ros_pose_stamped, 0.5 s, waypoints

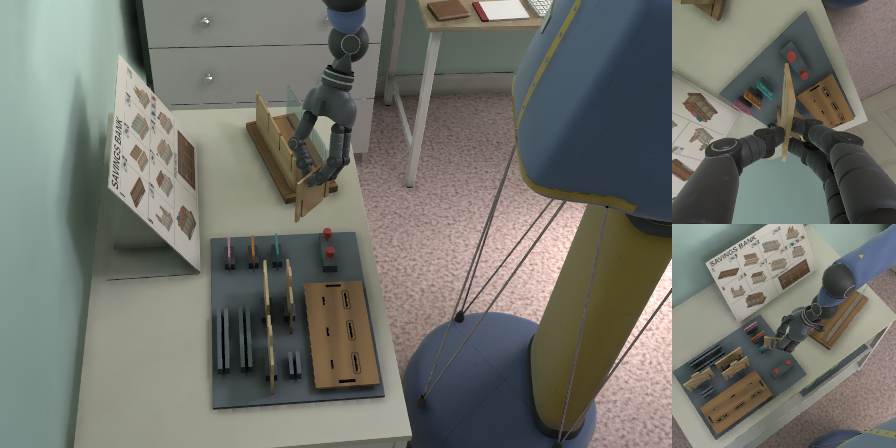R 565 135 1035, 17 47 -86, -88 48 9, 0, tips 0 -8 175, 15 12 178, -15 13 178. Camera 466 1281 2110, 3 -69 -73, -99 -10 6
pose: {position: {x: 0.5650, y: 0.1351, z: 1.0353}, orientation: {x: -0.483, y: 0.835, z: 0.168, w: 0.200}}
gripper: {position: 0.0000}
thumb: {thumb_x: 0.0000, thumb_y: -0.0083, thumb_z: 0.1747}
index: {index_x: 0.0152, index_y: 0.0122, index_z: 0.1781}
middle: {middle_x: -0.0152, middle_y: 0.0127, middle_z: 0.1776}

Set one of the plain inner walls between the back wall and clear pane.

pose: {position: {x: 0.6180, y: -0.0474, z: 1.0437}, orientation: {x: -0.306, y: 0.922, z: 0.109, w: 0.210}}
thumb: {thumb_x: 0.0000, thumb_y: 0.0157, thumb_z: 0.1617}
index: {index_x: 0.0152, index_y: -0.0131, index_z: 0.1656}
middle: {middle_x: -0.0152, middle_y: -0.0123, middle_z: 0.1646}
